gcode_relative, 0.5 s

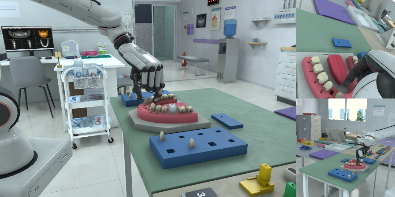R 472 220 80, -2 3 -100, 93 -36 -3, 23, tips 21 35 177, 22 98 178, 9 62 102, -14 57 91, -31 56 83. Base. Camera 571 -543 301, -12 95 -28, 99 12 -2

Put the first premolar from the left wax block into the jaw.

G91 G1 X-49.5 Y89.5 Z25.9 A-0.6 B-1.0 C19.7 S23.2
M100 (middle) 0.2 -0.2 2.6
M100 (ring) 0.0 -0.1 1.9
M100 (little) 0.8 -1.1 0.6
